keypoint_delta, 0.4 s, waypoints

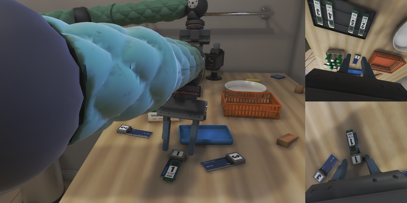R 56 333 529, -11 94 -33, -94 1 35, 53. L 149 221 932, -5 95 -32, 99 0 -15, 32. Base. Camera 359, -1 37 93, 100 2 0

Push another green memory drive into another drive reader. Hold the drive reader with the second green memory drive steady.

R464468531525497507516496469 L513550566495501502504501500 B500500500
